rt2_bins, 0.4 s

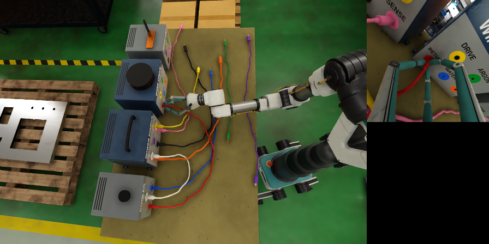R 630 -480 48, 87 -31 -38, -20 -94 29, 10, tips 0 -13 198, 9 6 198, -9 4 197. Base. Camera 541 16 1089, 2 -34 -94, -96 27 -12

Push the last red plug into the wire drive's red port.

0 131 127 128 128 128 128 255 128 129 128 126 130 127 129 128 127 128 128 128
